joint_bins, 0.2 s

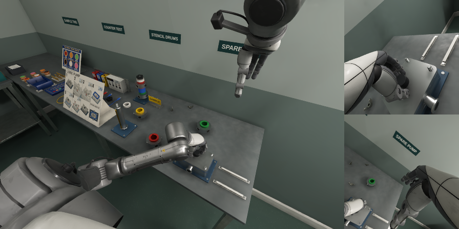R joints 113 36 -71 93 -100 91 -99, 558 74 508, 0 0 -100, 100 0 0, 104, tips 9 -10 133, 25 112 135, 7 113 135, -11 113 131. L joints 14 33 -34 121 24 -73 21, 550 161 87, 3 -2 -100, -87 50 -3, 38, tips 14 -24 134, 25 -78 135, 7 -78 135, -11 -44 71. Torso joints 853. Base. Head 31 41. Camera 128 45 720, 64 39 -66, 52 -85 0

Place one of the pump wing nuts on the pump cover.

128 128 128 128 128 128 128 255 128 128 128 128 128 128 128 128 128 128 128 128 135 132 133 140 137 113 133 79 129 125 128 128 132 128 128 131 128 128 128 128 128 128 128 128 128 128
